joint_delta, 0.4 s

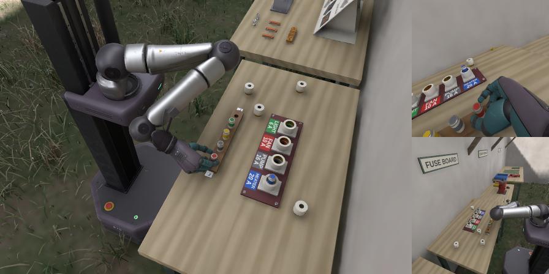R joints -25 88 -72 137 155 108 -51, 442 -109 49, 53 60 -60, 75 -66 0, 17, tips 16 24 124, 15 68 125, 7 43 74, -10 40 66, -21 39 59. Torso joints 654. Base. Camera 618 -614 848, -23 57 -79, 93 37 0

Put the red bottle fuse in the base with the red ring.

R503489511498495489485501t499499501i500501500m500500500r500500500l500500500
